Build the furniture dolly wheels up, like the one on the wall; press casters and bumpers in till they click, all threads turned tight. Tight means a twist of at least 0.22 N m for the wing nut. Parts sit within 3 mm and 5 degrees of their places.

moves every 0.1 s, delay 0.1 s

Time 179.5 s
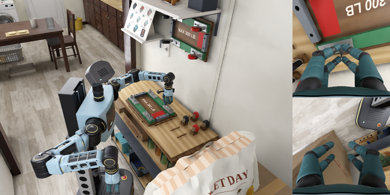C534 R462742412501600500495500600033t519475631i519525631m481525631r481475631e387704414 L541758607499600500475500597000t519508630i519493630m481494631r481508631e477720644

L501505499499500504500
L501505500
L500505500500500502500
L499505500
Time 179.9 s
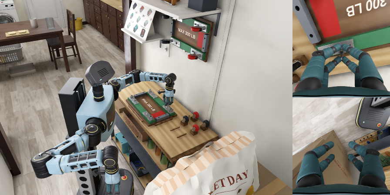C534 R462742412501600500495500600033t519475631i519525631m481525631r481475631e387704414 L542760606495600499475500597000t519508630i519493630m481494631r481508631e478721643

L499505500
L499505500
L499505500
L499505500
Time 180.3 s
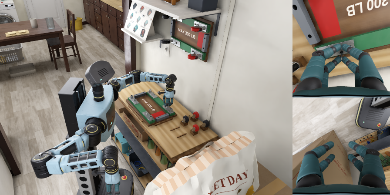C534 R462742412501600500495500600033t519475631i519525631m481525631r481475631e387704414 L542762606494600499475500597000t519508630i519493630m481494631r481508631e479721643

L499504501
L499503500
hold
hold
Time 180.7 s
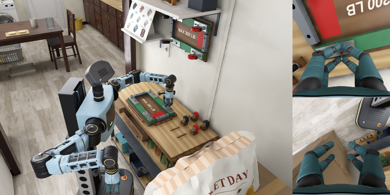C534 R461742411501600500495500600033t519475631i519525631m481525631r481475631e387704414 L541763606495600499475500597000t519508630i519493630m481495631r481508631e478721643

L499502500500517500500
L499502499500533500500
L499502499500547500500
L499502499500551501500
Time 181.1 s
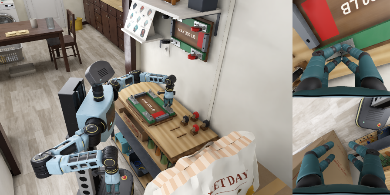C534 R462742411501600500495500600033t519475631i519525631m481525631r481475631e387704414 L541763606495600500494500600000t519508630i519493630m481495631r481508631e478721643

L499502499500549501500i500511495m500512495
L499501499500544500500
L498501499500537500500
L498501499500532500500
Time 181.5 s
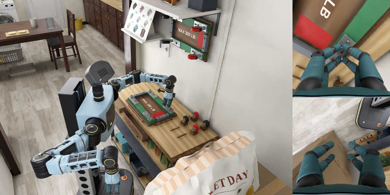C534 R462742412501600500495500600033t519475631i519525631m481525631r481475631e387704414 L541763606495600503545500589000t519508630i519493631m481495631r481508631e479721642

L498501500500526500500
L498501500500521500500
L499501500500514500500
hold
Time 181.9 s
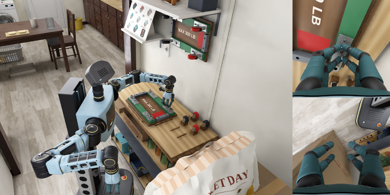C534 R462742412501600500495500600033t519475631i519525631m481525631r481475631e387704414 L541763606496600504568500573000t519508630i519493631m481495631r481508631e479721643

hold
hold
hold
L499500500
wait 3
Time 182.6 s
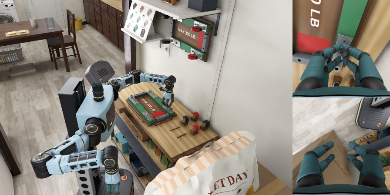C534 R462742412501600500495500600033t519475631i519525631m481525631r481475631e387704414 L541763606496600504571500570000t519508631i519493631m481495631r481509631e479721643

Lt500495498i500507497m500507497r500491497
Lt500499500i500501500m500501500r500499500
Lt500502500i500498500m500498500r500502500
Lt500504500i500496500m500496500r500504500
Lt500506500i500494500m500491500r500505500
Lt500506500i500494500m500491500r500505500
L499499501t500503500m500494500
hold
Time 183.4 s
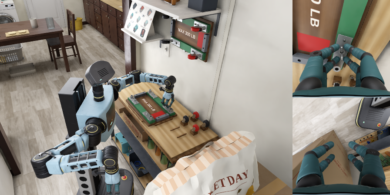C534 R462742412501600500495500600033t519475631i519525631m481525631r481475631e387704414 L541763606496600504571500570011t519514631i519487631m481488631r481513631e479721643

L499497500
L499490500
L499484500t499510500i500490500m500490500r500510500
L501479499t499515500i500485500m500485500r500515500
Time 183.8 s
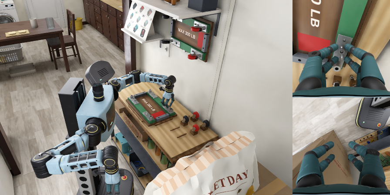C534 R462742412501600500495500600033t519475631i519525631m481525631r481475631e387704414 L541762606496600504571500570014t519515631i519485631m481485631r481515631e479721643

L508481496
L522486490499502500500t500507500
L539494482499504499500
L554502476498506498500
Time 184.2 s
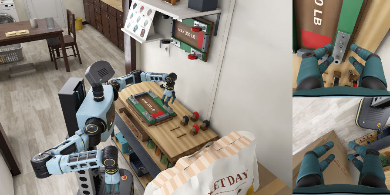C534 R461742412501600500495500600033t519475631i519525631m481525631r481475631e387704414 L544756605496600504572500570042t518530631i519472631m481472631r481529631e482720641

L563508471498506497500
L567513469498507497500
L563516471498506497500
L550517477499505497500
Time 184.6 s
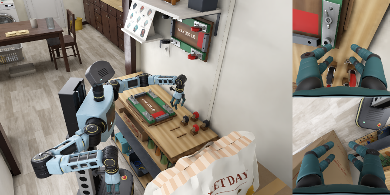C534 R462742412501600500495500600033t519475631i519525631m481525631r481475631e387704414 L562758596497600501576501565044t518530631i519470631m481470631r481530631e496721626

L535515484500504497500
L519511492
L509507497500501498500
hold
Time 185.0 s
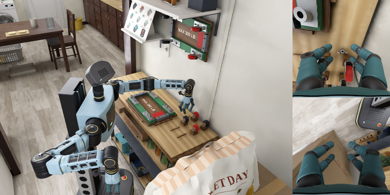C534 R462742411501600500495500600033t519475631i519525631m481525631r481475631e386704414 L576763590498600500579501561044t518530631i519470631m481470631r481530631e504719611

hold
hold
L499500500
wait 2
L499509501
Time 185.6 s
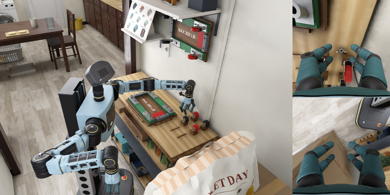C534 R462742411501600500495500600033t519475631i519525631m481525631r481475631e386704414 L577764589500600500579500561044t518530631i519470631m481470631r481530631e504719611

L499520501
L499526502
L499525501
L499519501
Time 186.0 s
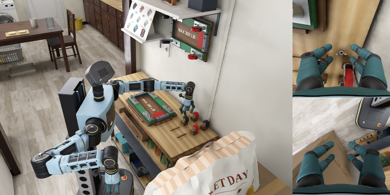C534 R462742411501600500495500600033t519475631i519525631m481525631r481475631e386704414 L577768589500600500579500561044t518530631i519470631m481470631r481530631e504721611

L499513501t500497500i500503500m500504500r500496500
L499507501t500495500i500505500m500505500r500495500
Lm500505500r500495500
L499501500t500495500i500505500m500505500r500494500
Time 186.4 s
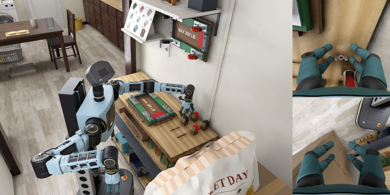C534 R462742411501600500495500600033t519475631i519525631m481525631r481475631e386704414 L577774590500600500579500561039t518528631i519472631m481473631r481528631e504724611

Lt500499500i500502500r500497500
Lt500496499i500506498m500508498r500493498
Lt500494498i500511497m500512496r500488496
Lt500492498i500513496m500515495r500485495
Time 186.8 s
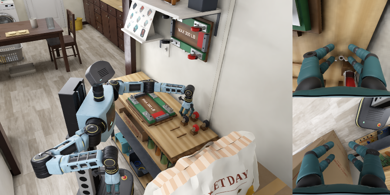C534 R462742411501600500495500600033t519475631i519525631m481525631r481475631e386704414 L577774590500600500579500561031t518524631i519477631m481476631r481525631e504724611

Lr500486496
Lt500503502i500494502m500501500r500498500
hold
Li500491503m500502500
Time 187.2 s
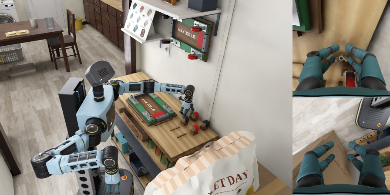C534 R462742411501600500495500600033t519475631i519525631m481525631r481475631e386704414 L577774589500600500579500561014t518517629i519487628m481477631r481524631e504724611

Lr500496500
L499496501m500504500
L497491500r500495500
L488486494m500505499r500495499
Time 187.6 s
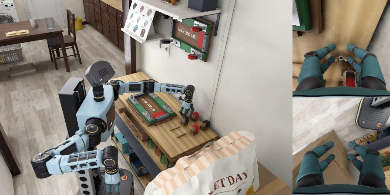C534 R462742411501600500495500600033t519475631i519525631m481525631r481475631e386704414 L577774589500600500579500561027t518522631i519479631m481475632r481524632e504724611

L474482487m500506499
L456481477r500494499
L440480468
L429481462m500507498r500494498
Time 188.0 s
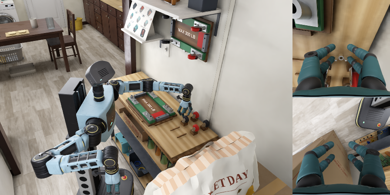C534 R462742411501600500495500600033t519475631i519525631m481525631r481475631e386704414 L571769586500600500579500561027t518522631i519478631m481476632r481524632e501724617

L423482460e482501527
L421483459m500508498r500493498e485497522
L421483459499499501500r500493498e490491516
L421484458m500508498r500492498e495487510
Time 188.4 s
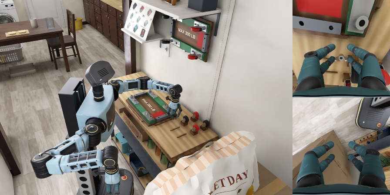C534 R462742411501600500495500600033t519475631i519525631m481525631r481475631e387704414 L548763574502600501579498561027t518522631i519478631m481476632r481524632e495725626

L421485458e500487503
L424486460e505483497
L428487462m500509498r500491498e509487491
L440490469r500491497e510487489
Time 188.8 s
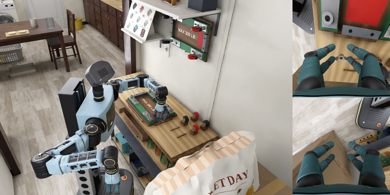C534 R462742411501600500495500600033t519475631i519525631m481525631r481475631e387704414 L523758560502600500579498562027t518522631i519478631m481476632r481524632e494721629

L454492477m500509497e509487490
L471495486500500502500m500510497r500490497e507488492
hold
hold
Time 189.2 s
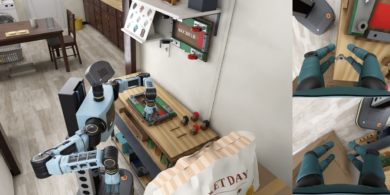C534 R462742411501600500495500600033t519475631i519525631m481525631r481475631e387704414 L507755551501600500579499562027t518522631i519478631m481476631r481524631e497717626

Lr500490497
Lm500511497r500489497
hold
B500500502
Lr500488497 B502498510
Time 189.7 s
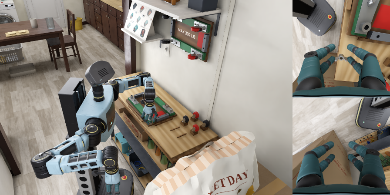C534 R462742411501600500495500600033t519475631i519525631m481525631r481475631e387704414 L506755551500600500579500562027t518522631i519478631m481477631r481524631e497716625

Lm500512497 B505496522
B508493536
B510491549
Lm500513496r500487497 B512488560
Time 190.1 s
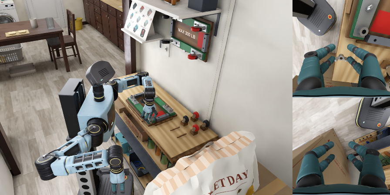C534 R469742413501600500490500599033t519475631i519525631m481525631r481475631e395704411 L506755554500600500575500566027t518522631i519478631m481477631r481523631e493716628

B514487569
B516486575
B517486579
Lm500513496r500486496 B517486580
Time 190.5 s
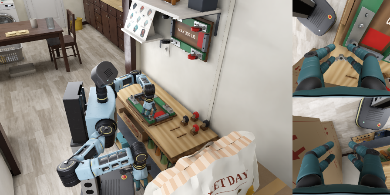C534 R496742419501600500471500596033t519475631i519525631m481525631r481475631e422704404 L505755565500600500561500579027t518522631i519478631m481477631r481523631e479716635

Lm500514496 B517486579
B516486575
B514487569
Lr500485496 B512489560
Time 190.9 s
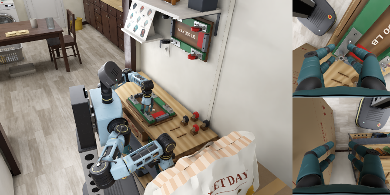C534 R525742433500600500451500587033t519475631i519525631m481525631r481475631e457704402 L501755577500600500542500591027t518522631i519478631m481477631r481523631e460716640

B510491550
Lm500515496 B508493537
Lr500485495 B505495524
B502498510
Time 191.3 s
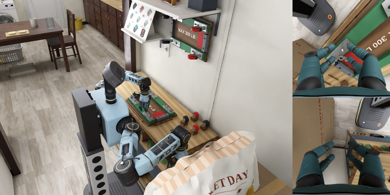C534 R542742446500600500438500579033t519475631i519525631m481525631r481475631e479704405 L497755585500600500528500596027t518522631i519478631m481477631r481523631e447716641

Lr500484495
Lm500516495
hold
hold
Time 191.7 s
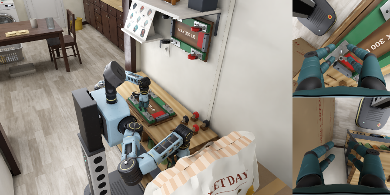C534 R544742448500600500437500578033t519475631i519525631m481525631r481475631e482704406 L496755586500600500527500596027t518522631i519478631m481477631r481523631e446716641

Lr500484495
L499500500m500517495
hold
hold
L500506499r500483495
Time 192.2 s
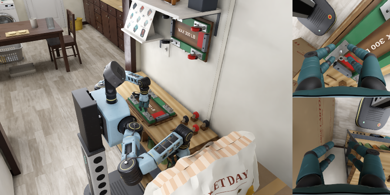C534 R544742448500600500437500578033t519475631i519525631m481525631r481475631e482704406 L497755586500600500527500596027t518522631i519478631m481477631r481523631e446716641

L501511499r500483494
L501511499m500518494
hold
hold
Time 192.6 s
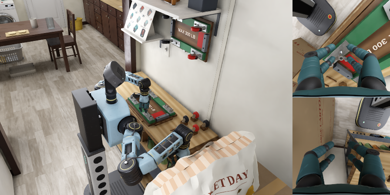C534 R544742448500600500437500578033t519475631i519525631m481525631r481475631e482704406 L497758586500600500527500596027t518522631i519478631m481477631r481523631e446717641

Lr500483494
hold
Lm500519494
L499500500r500482494
L499502500
L499503500499500499500m500519493
L499504500m500520493
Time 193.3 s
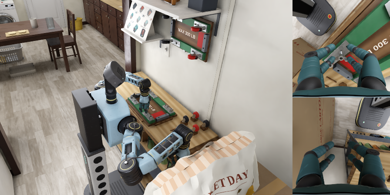C534 R544742448500600500437500578033t519475631i519525631m481525631r481475631e482704406 L497758586500600500527500596027t518522631i519478631m481477631r481523631e446717640

L500505500
L500505500
L499505500
L499505500m500520493r500481494
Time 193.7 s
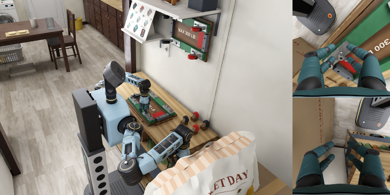C534 R544742448500600500437500578033t519475631i519525631m481525631r481475631e482704406 L497760585501600499526500596027t518522631i519478631m481477631r481523631e445718641

L498505500
L499505500
L499505500m500521493
L499505500
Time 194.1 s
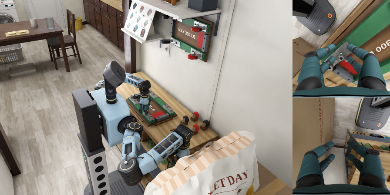C534 R544742448500600500437500578033t519475631i519525631m481525631r481475631e482704406 L497762585501600499527500596027t518522631i519478631m481477631r481523631e445719641

L499504500
Lr500480493
Lm500521492
hold
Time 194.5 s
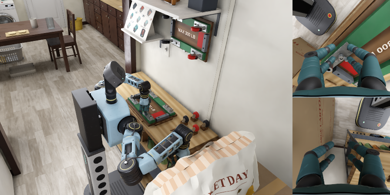C534 R544742448500600500437500578033t519475631i519525631m481525631r481475631e482704406 L497763585501600499527500596027t518522631i519478631m481478631r481523631e445719641

hold
L500500503500516500500
L501500505500533500500
L503500507500546500500r500479493
L504500507500550500500
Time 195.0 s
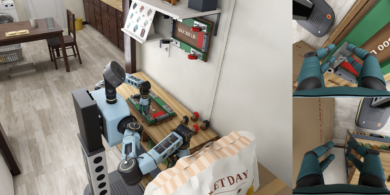C534 R544742448500600500437500578033t519475631i519525631m481525631r481475631e482704406 L498763586501600499539500592027t518522631i519478631m481478631r481523631e445719641

L504500506500548500500
L504500504500544500500r500479492
L504500503501537500500
L503500502501531499500m500521492
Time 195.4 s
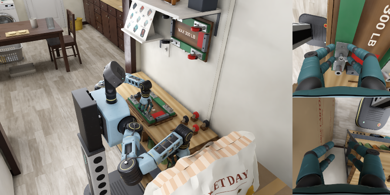C534 R544742448500600500437500578033t519475631i519525631m481525631r481475631e482704406 L499763588500600499581501559027t518522631i519478631m481478631r481523631e445720641

L503500501500525499500
L502500501500520499500
L501500501500513500500
hold
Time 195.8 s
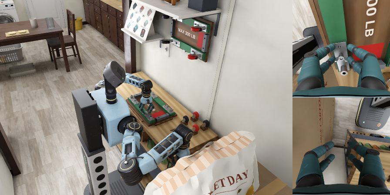C534 R544742448500600500437500578033t519475631i519525631m481525631r481475631e482704406 L500763589500600499595500531027t518522631i519478631m481478631r481523631e445720641

hold
Lm500522492r500478492
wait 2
Lt500508500i500492500m500513495r500487494
Lm500512495r500488495
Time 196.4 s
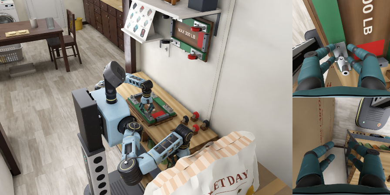C534 R544742448500600500437500578033t519475631i519525631m481525631r481475631e482704406 L501763589500600499597500526028t518522631i519478631m481478631r481523631e445720640

Lm500511495r500489495
Lm500510496r500490496
Lm500508496r500492496
Lm500507497r500493497
Lm500506498r500494498
Lm500505499r500495499
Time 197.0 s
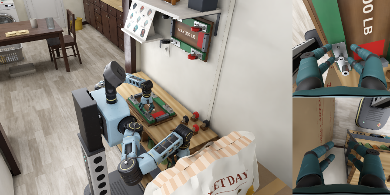C534 R544742448500600500437500578033t519475631i519525631m481525631r481475631e482704406 L501764589500600500597500526043t518530631i519470631m481476629r481524629e445720640

L499495500m500504499r500496499
L499489500m500503500r500497500
L499482500m500502500r500498500
L500477499m500501500r500499500
L501479499m500500499r500500499
